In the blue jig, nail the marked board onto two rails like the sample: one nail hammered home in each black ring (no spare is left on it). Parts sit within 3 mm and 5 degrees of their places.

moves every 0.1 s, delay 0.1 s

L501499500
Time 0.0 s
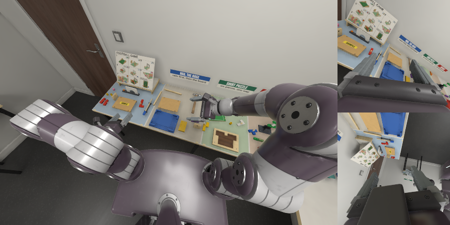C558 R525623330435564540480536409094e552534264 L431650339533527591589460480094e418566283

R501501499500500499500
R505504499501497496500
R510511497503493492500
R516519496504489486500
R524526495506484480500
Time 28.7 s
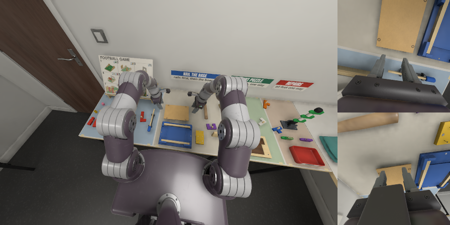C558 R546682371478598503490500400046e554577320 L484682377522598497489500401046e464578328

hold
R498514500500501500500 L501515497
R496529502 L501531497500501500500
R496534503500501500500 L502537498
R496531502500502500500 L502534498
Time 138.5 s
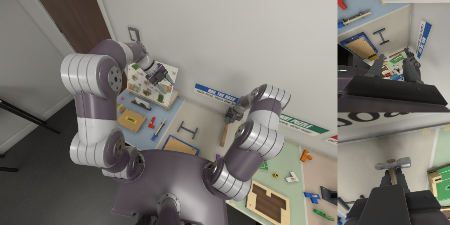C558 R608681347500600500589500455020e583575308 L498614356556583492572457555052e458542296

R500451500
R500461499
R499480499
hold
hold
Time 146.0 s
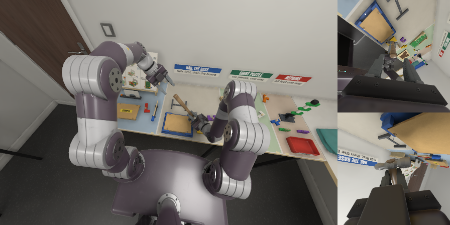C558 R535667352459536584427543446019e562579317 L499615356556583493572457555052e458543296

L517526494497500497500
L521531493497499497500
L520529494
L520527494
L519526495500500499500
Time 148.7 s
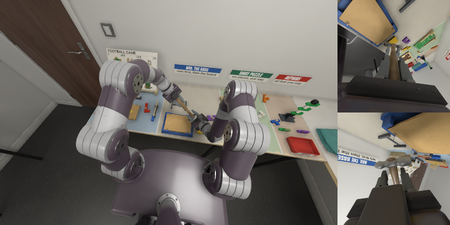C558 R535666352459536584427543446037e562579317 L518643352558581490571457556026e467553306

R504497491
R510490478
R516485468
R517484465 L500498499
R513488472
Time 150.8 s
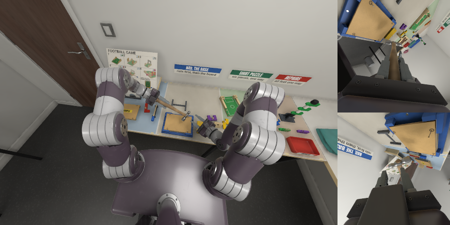C558 R538661338449536578446557438037e575574308 L493649354586545477551426545026e448571322

R489500501507485489500 L475510502508498483500
R489500501508485489500 L476511501508497483500
R490500501507486489500 L477511502509496484500
R491501500507486489500 L478511502510495485500
R490501500508485490500 L478511501510494485500
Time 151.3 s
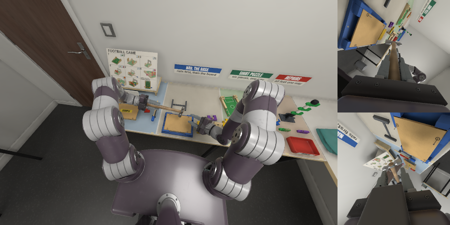C558 R532661339436539566480575437037e573571308 L480656356598518490520407532026e435586327

R490502500508485490500 L479511501511493486500
R491502500508486490500 L479511501511492487500
R492502500509486490500 L479511502512492487500
R492502500509486490500 L479511501512491488500
R492503500509486490500 L480511501512490489500
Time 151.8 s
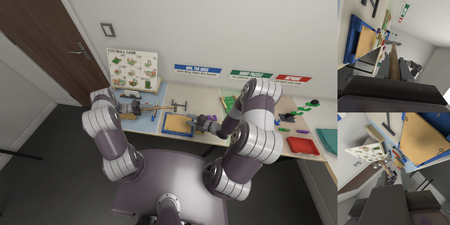C558 R527663340428542556507584446037e571570309 L469662357600497505496401515026e424602326

R492503500509486490500 L480511501512490490500
R492503499509485490500 L483509500510491491500
R493503500509485491500 L487507500508492493500
R493504500510486491500 L493503499505496496500
R494504500510486491500
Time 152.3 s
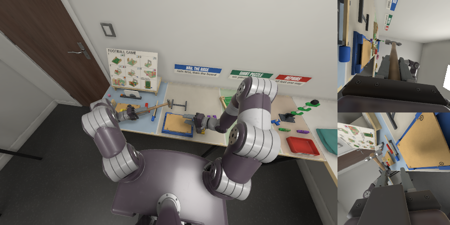C558 R523665340423547543535588467037e567570310 L461667358597482518482402497026e419614324

R494505500510486491500
R494505500510486491500
R494505500510486491500
R494505500510486492500
R494506499510486492500
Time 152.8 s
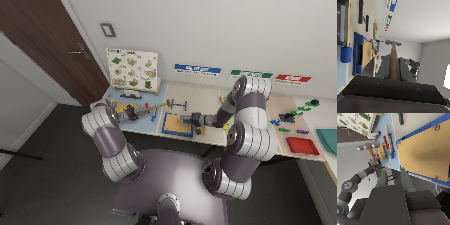C558 R520668341421553532554584495037e564570312 L461667358597482518482402497026e419614324

R495506500511486492500
R495507500511486492500
R495507501511486492500
R495507501511486492500
R495507501511486492500
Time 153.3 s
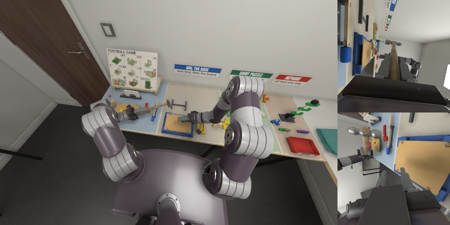C558 R517672342422559522563573526037e560571314 L461667358597482518482402497026e419614324

R496508501511486492500
R496508500511486492500
R496508501511486493500
R496508501511485493500
R496508502511486493500
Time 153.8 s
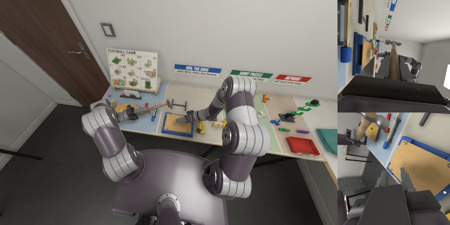C558 R514677343426566514561556556037e556573315 L461667358597482518482402497026e419614324

R496509502511486493500
R496509502511486493500
R496509502511486493500
R497509502511486493500
R497509503512485493495
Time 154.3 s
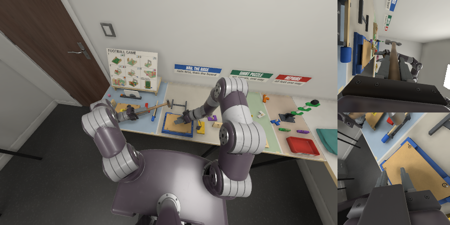C558 R512682345432573510549535580037e551575317 L461667358597482518482402497026e419614324

R497509503512485493500
R496509504511486493485
R496509503511486493500
R497509504511486493482
R497510504511486494500
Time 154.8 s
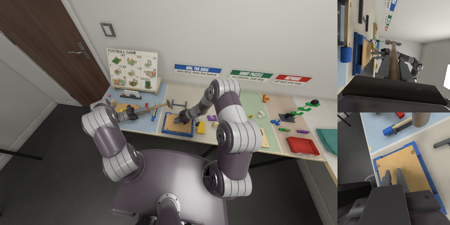C558 R510687347440579508528512595000e546578318 L461667358597482518482402497026e419614324

R497509504511487494500
R498505501507491496500
hold
R501499499
hold
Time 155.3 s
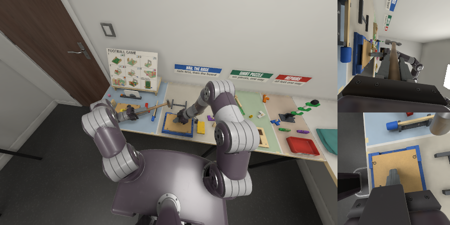C558 R509690349443582508515501599000e544579318 L461667358597482518482402497026e419614324

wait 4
R502499499 L502498499
hold
hold
hold
L502497493501499499500
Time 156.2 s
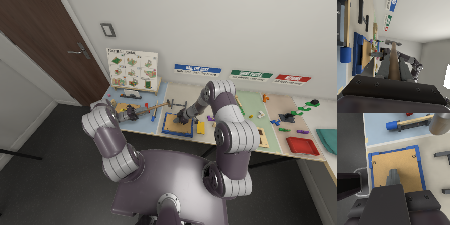C558 R509690349443582508515501599000e544579318 L461667358597482518482402497026e419614324

L503496487502499499500
L503496489
L502502496500500501500
L504528500497500513500
L503545500496500521500
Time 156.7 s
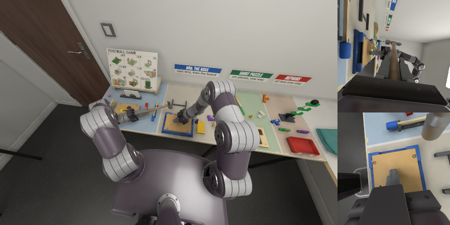C558 R509690349443582508515501599000e544579318 L463671355598491519491400498026e419612323

L501507499500500503500
L499467498504500484500
L501490499501500495500
L502530501497499514500
L501506501500499503500
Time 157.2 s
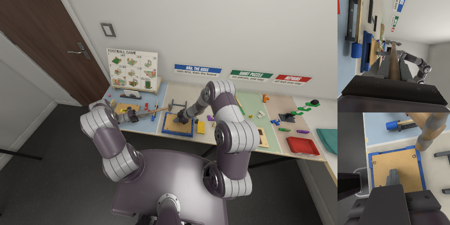C558 R509690349443582508515501599000e544579318 L463677356598500519500400500026e419613323

L499467498504500484500
L501489497501501495500
L501529499497500514500
L501507499500500503500
L499468498504500484500
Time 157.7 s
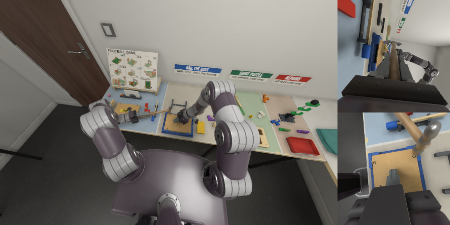C558 R509690349443582508515501599000e544579318 L463676355598499519499400499026e419613323

L501491499501500496500
L502529499497500514500
L501507499499500503500
L499465498504500483500
L500488499501500495500
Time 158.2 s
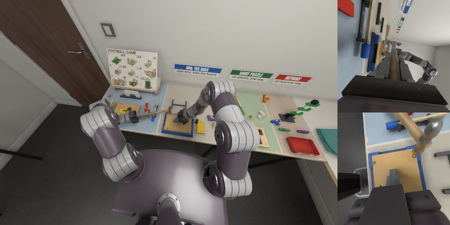C558 R509690349443582508515501599000e544579318 L463671355598491519491400498026e419613323

L501529499497500514500
L501507499500500503500
L500467498504500484500
L501490499501500496500
L501529499497500514500
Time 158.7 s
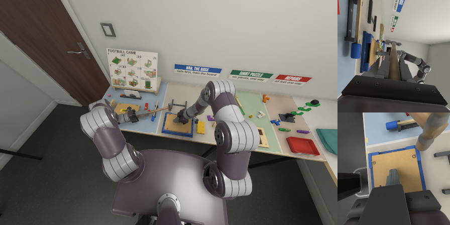C558 R509690349443582508515501599000e544579318 L463673355598493519494400498026e419612323

L501507499500500503500
L500467498504500484500
L501490499501500496500
L501529499497500514500
L501506499500500503500
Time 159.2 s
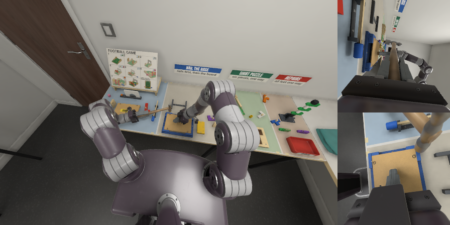C558 R509690349443582508515501599000e544579318 L463678355598503519503400500026e419612323

L500467498504500484500
L500490501501499496500
L501529499497500514500
L501507499499500503500
L499462498504500481500
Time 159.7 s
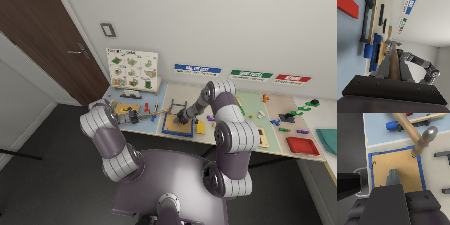C558 R509690349443582508515501599000e544579318 L463677355598500519500400500026e419613323

L498460499505500482500
hold
L500496499501500498500
hold
hold
hold
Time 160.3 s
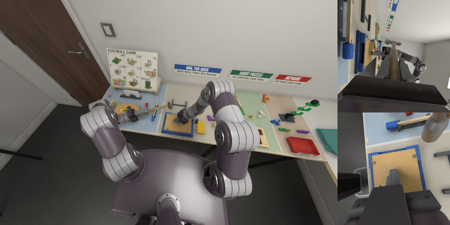C558 R509690349443582508515501599000e544579318 L462668355597485519485401496026e418612323

L501490498501500495500
L500482496502501491500
hold
L501501499500500500500
L505536500496500517500
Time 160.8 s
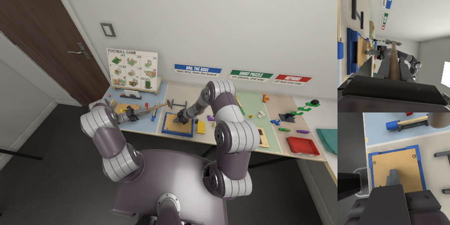C558 R509690349443582508515501599000e544579318 L462665355596479518480402495026e419612323

L504560500493500528500
L502513499499500506500
L499459498505500480500
L501487500501499495500
L501538499496500518500
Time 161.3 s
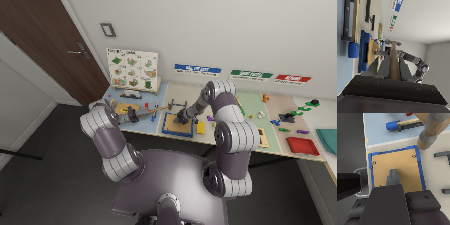C558 R509690349443582508515501599000e544579318 L463671355598491519491400499026e419612323

L501509499500500504500
L499459498505500480500
L501487499501500495500
R501499498 L501537499496500518500
L501508499500500504500
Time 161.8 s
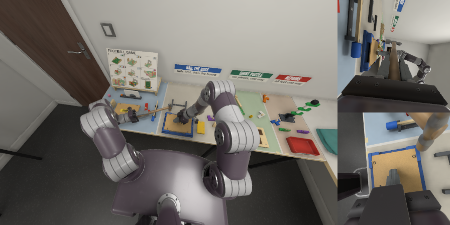C558 R509690349443582508515501599000e544579318 L463678355598503519503400501026e419612323

L499457498505500479500
L501487499501500495500
L501538499496500518500
L501507499500500503500
L498449499506500475500
